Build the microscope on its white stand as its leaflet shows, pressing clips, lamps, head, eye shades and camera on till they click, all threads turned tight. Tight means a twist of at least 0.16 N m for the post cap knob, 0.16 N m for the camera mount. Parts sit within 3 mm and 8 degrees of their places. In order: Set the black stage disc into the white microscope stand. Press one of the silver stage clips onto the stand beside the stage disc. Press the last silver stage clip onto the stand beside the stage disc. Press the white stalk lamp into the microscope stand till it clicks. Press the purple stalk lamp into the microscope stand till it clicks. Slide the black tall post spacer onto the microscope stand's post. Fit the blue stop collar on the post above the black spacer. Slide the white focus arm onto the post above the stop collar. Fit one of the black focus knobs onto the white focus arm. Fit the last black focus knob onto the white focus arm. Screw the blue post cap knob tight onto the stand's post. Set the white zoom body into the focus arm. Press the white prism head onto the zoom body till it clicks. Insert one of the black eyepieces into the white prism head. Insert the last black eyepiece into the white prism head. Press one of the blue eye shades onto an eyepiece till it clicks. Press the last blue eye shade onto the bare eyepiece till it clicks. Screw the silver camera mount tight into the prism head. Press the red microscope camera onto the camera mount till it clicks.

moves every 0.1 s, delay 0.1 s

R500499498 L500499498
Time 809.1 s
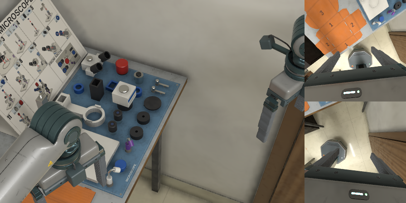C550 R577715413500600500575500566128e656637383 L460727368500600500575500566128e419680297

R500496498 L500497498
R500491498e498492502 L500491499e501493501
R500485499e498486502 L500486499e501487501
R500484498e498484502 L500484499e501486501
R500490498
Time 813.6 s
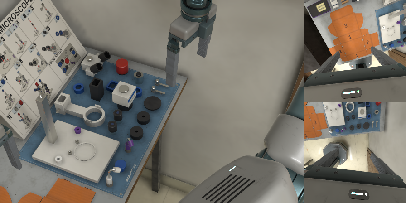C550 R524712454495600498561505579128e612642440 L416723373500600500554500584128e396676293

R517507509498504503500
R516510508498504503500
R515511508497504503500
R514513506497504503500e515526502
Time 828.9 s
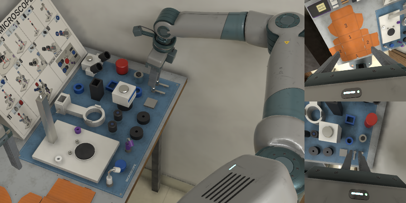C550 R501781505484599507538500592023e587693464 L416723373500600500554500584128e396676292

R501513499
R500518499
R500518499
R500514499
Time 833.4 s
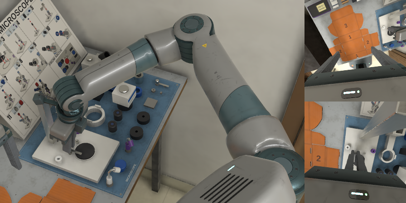C550 R440780439484599507537500593010e529694462 L416723373500600500554500584128e396676293

R500509499
R500508499
R500506499
R501504499
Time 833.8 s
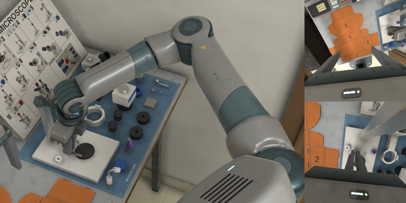C550 R440783439484599507537500593010e528695462 L416723373500600500554500584128e396676293

hold
hold
hold
hold
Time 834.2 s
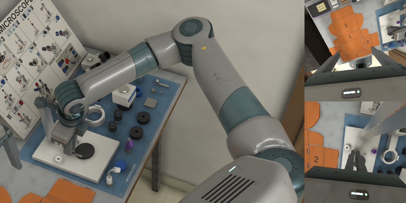C550 R440784439484598507537500593010e528696462 L416723373500600500554500584128e396676293

hold
R500505499
R500509499
R500512499
R500515499
R500515499
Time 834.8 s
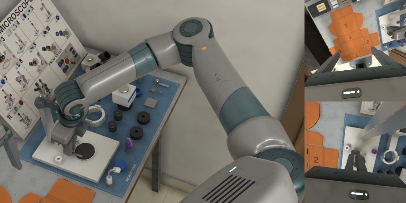C550 R440784439484598507538499593010e528696462 L416723372500600500554500584128e396676293

R500515499
hold
hold
hold
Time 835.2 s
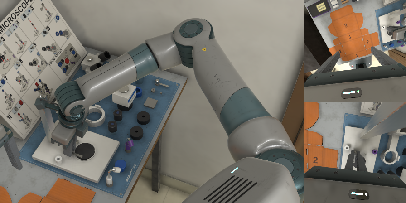C550 R440785439484598507538499593011e528697462 L416723372500600500554500584128e396676293

hold
R500508499
R500504499
R501500499
R501497498
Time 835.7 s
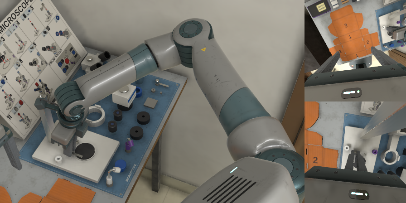C550 R440785439484598507537500593010e528697462 L416723373500600500554500584128e396676293

hold
hold
hold
R500498498500500500512
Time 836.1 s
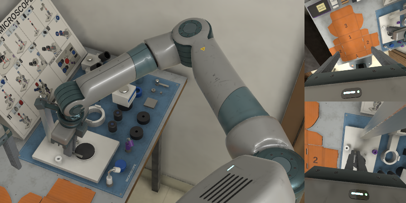C550 R440785439484598507537500593010e528696462 L415723373500600500554500584128e396676293

hold
R501492498
R504485500e502490501
R512474507
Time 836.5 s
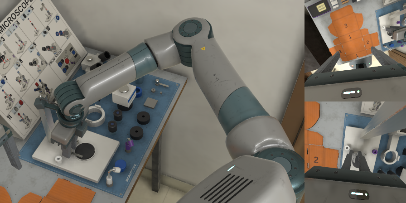C550 R440783438484598507537500593022e529695462 L416723373500600500554500584128e396676293

R521465516
R532463529
R539467539
R545474547
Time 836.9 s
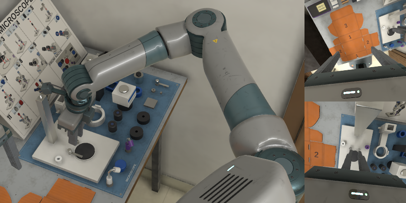C550 R448772447484598507537500593022e540690465 L416723373500600500554500584128e396676293

R547479551e555493507
R547484553e551493504
R548488553
R548492554
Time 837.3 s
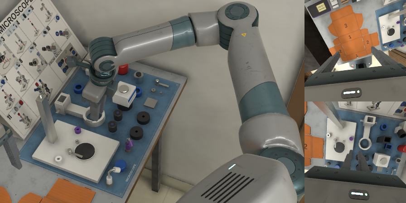C550 R464767464484598507537500593022e559687467 L416723373500600500554500584128e396676293

R548495554500501500500
R548498555
R548502554e537502496
R548506554
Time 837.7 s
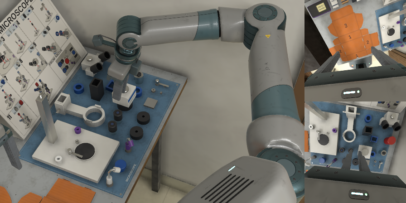C550 R479766483483598506538501593022e574689466 L416723373500600500554500584128e396676293

R547509554
R547513553
R545517552
R542523548
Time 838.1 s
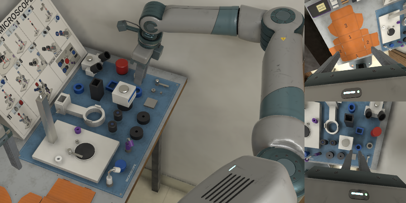C550 R494770501483598506538501593022e584691465 L416723373500600500554500584128e396676292

R537527541
R526526529
R516522517
R507513507
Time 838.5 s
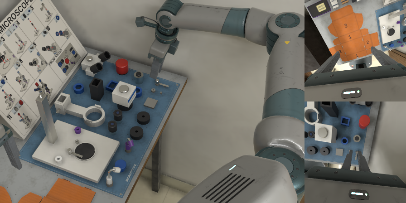C550 R504779513483598506538501592022e586694464 L416723373500600500554500584128e396676292

hold
hold
hold
hold
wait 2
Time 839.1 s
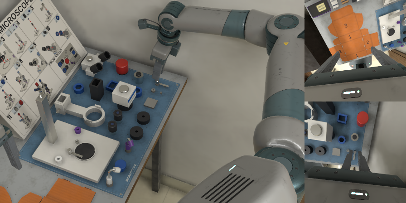C550 R505781513484598507538500592022e586694464 L416723373500600500554500584128e396676292

R500502498
R501506498
R501513498
R501518499e490503503
R500518499
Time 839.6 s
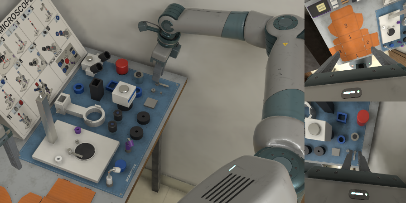C550 R505785513484598506538500592022e586695464 L416723373500600500554500584128e396676292

R500513499
R500507499
hold
hold
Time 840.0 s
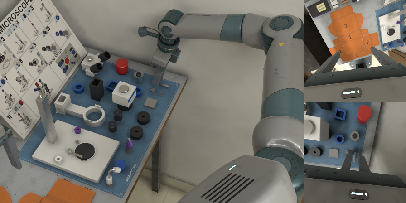C550 R505789513484598507538500592022e584696464 L416723373500600500554500584128e396676292

R500499498500499500478
hold
hold
hold
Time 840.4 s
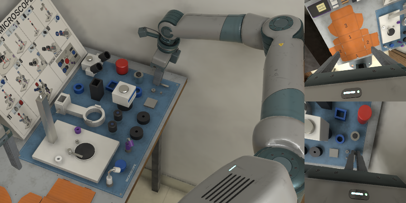C550 R505789513484598506537500593010e584696464 L416723373500600500554500584128e396676292

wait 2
R500492499
R500485497
R497475489
R493468478
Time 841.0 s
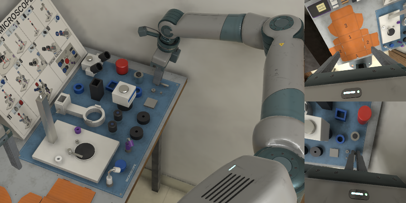C550 R504786513484598506537500593010e585695464 L416723373500600500554500584128e396676292

R487466463
R482468451
R477473444
R472476441e492493502
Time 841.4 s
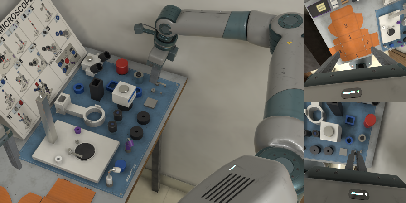C550 R500776501484598507537500593010e589692463 L416723373500600500554500584128e396676292

R468479441e483492503
R463482443e474493506
R458486446e466493507
R454491449
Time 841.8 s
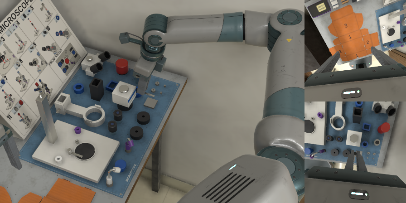C550 R489770482484598507538500593010e583690465 L416723373500600500554500584128e396676293

R450495452
R447499455
R445503458
R444506460e436500501
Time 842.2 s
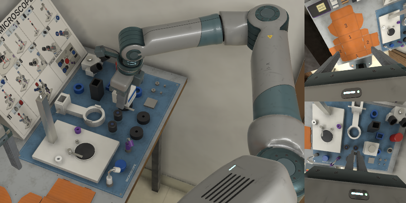C550 R473769467484599507537500593010e566689467 L416723373500600500554500584128e396676293

R443510462e434501498
R443513464
R447517468
R454520472
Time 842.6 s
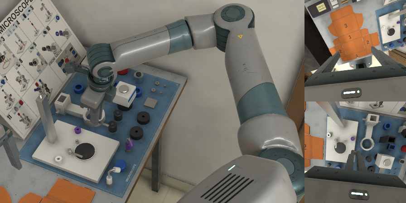C550 R454772455484599506537500593010e545690466 L415723373500600500554500584128e396676293

R469520481
R483518489
R494511495
hold
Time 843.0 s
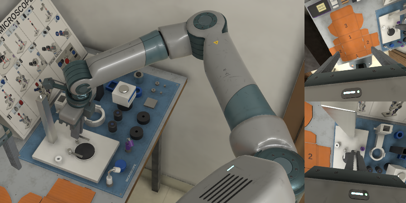C550 R444779449484599506537500593010e536694464 L415723373500600500554500584128e396676293

hold
hold
R500499499
hold
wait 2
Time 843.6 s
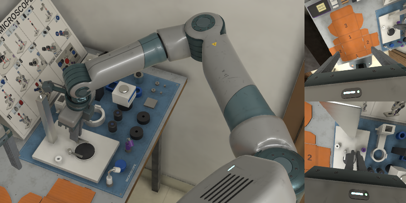C550 R444780449484598506537500593010e536694464 L416723373500600500554500584128e396676293

R501502499
R500505499500499500500
R500508499
R500509499
R500508499501499500500
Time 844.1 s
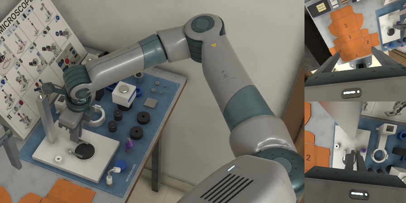C550 R444783449484599506537500593010e535695464 L416723373500600500554500584128e396676293

R500507499
hold
hold
hold
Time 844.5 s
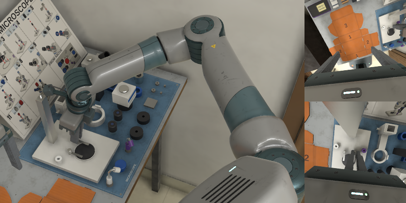C550 R444783449484598507536499593010e535696464 L416723372500600500554500584128e396676293

R501501498
R502498498
R502497498
R501498498
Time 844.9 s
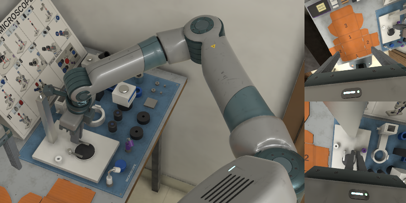C550 R444783449484598507536500593010e535696464 L415723373500600500554500584128e396676293

R501500498e496499499
R501504498e496500499
hold
hold
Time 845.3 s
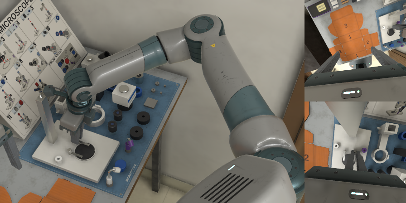C550 R444784449483598507536500593010e535695464 L416723373500600500554500584128e396676293

hold
R500505499
R500509499
R500513499
R499516499
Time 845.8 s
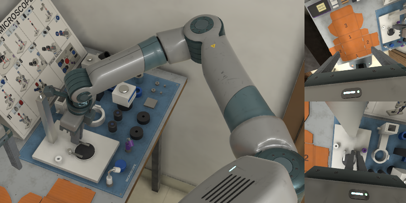C550 R444784449483598507536499593010e535695464 L416723372500600500554500584128e396676293

hold
R500516499
R500515499
hold
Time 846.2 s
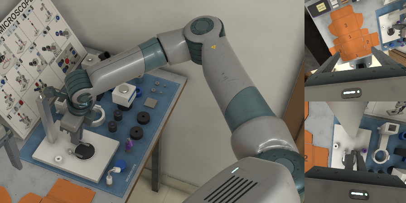C550 R444785449483598507536499593011e535696464 L416723372500600500554500584128e396676293

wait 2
R500508499
R500505499
R500501499
R500498499
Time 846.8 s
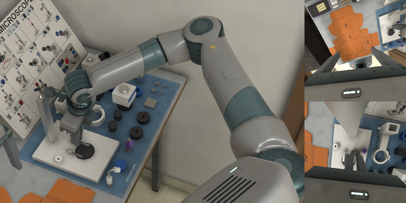C550 R444785449484598507536500593010e535696464 L416723373500600500554500584128e396676293

R500497499
hold
hold
R500498499500500500512
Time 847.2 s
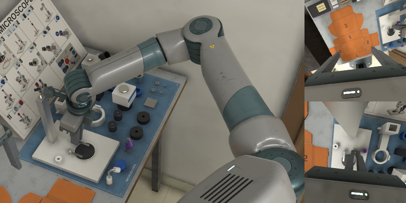C550 R444785449484598507536500593010e535696464 L415723373500600500554500584128e396676293

hold
R501494498
R503488497
R506476493500496501500
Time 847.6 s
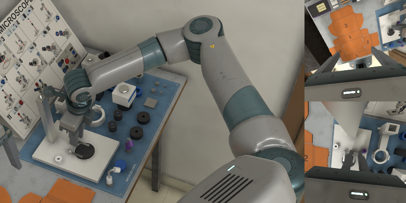C550 R444784449484598506536500593022e535695464 L415723373500600500554500584128e396676293

R511467488500492503500
R516463480501487506500e527484506 Le500502501
R522465472501482508509e534486506
R525469466500480509500
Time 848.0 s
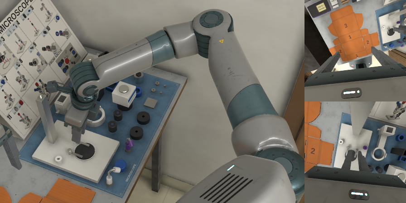C550 R448773444478597505524501597031e543691465 L416723373500600500554500584128e396676293

R527473462500478509500
R528477460500478509500
R529479458500478509500
R530483457499478509500
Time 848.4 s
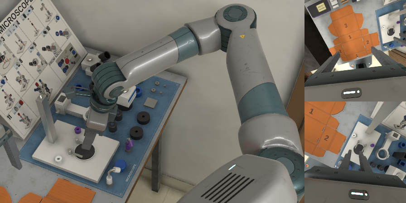C550 R457765432467594498499501600031e557689467 L416723373500600500554500584128e396676293

R531487456499478509500
R529496459499480508500e531505499
R525505465500482508500e526505498
R517512475500487505500e517506500
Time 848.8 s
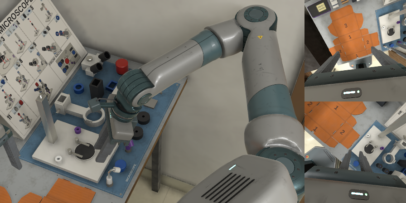C550 R467763419459591489476501597031e568691467 L416723373500600500554500584128e396676293

R510513485500491503500e509507499
R504510493
hold
hold
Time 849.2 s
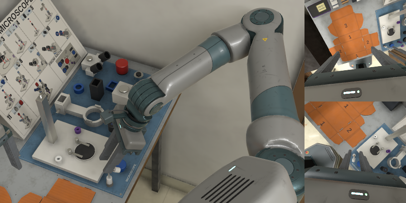C550 R469767415458589486469500595031e571692467 L415723373500600500554500584128e396676293

hold
R501499498
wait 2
R501504499500501501500
R501511499
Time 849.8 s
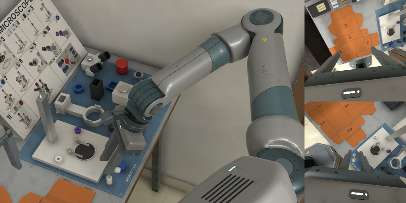C550 R470767415458589486469500595031e571693467 L416723373500600500554500584128e396676293

R501523499500501500500
R501533499500501500500
R501539499
R501539499
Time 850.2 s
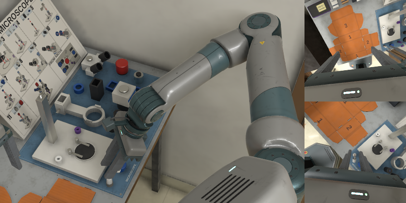C550 R470777415457589486470500595031e570697466 L416723373500600500554500584128e396676293

R501532499
R501523499
R500512499
hold
